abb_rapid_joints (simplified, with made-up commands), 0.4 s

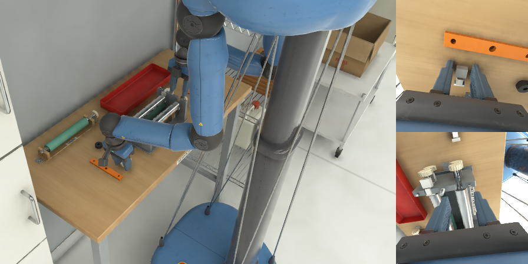R joints -22 -14 120 4 -104 -67, 326 -99 970, 1 8 -100, -100 0 -1, 45. L joints 13 -14 95 12 -83 -105, 328 226 836, 0 -21 -98, 100 0 0, 34. Torso joints 838. Base. Camera -388 1014 1992, 35 -64 -68, -83 -55 9
T_ROB_R: MoveAbsJ [-21.8,-14.1,119.9,4.5,-103.7,-67.1], v10, fine, tool0;
T_ROB_R: g_MoveTo 44.7;
T_ROB_L: MoveAbsJ [13.1,-14.3,95.1,11.9,-83.5,-104.5], v10, fine, tool0;
T_ROB_L: g_MoveTo 33.7;
Set_torso [838.3];
Set_base [0.0,0.0,0.0];

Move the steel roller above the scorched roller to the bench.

T_ROB_R: MoveAbsJ [-38.4,-5.9,108.4,0.6,-102.2,-51.4], v300, fine, tool0;
